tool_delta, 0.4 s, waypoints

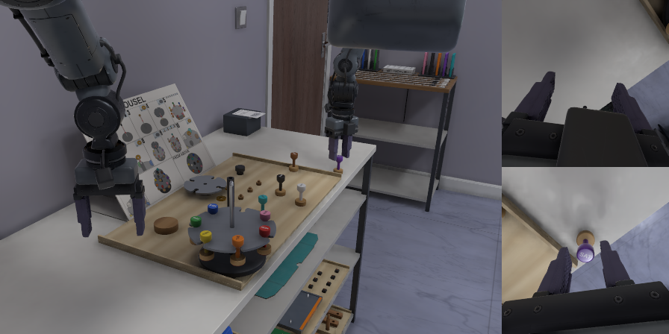R 282 536 1408, 0 100 0, 86 0 51, 41. L -240 419 736, -1 100 0, 100 1 7, 82. Base. Camera 1420, 0 38 92, 100 0 0

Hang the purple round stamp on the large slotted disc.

R500500506500500500460 L500500500500500500500 B500500500
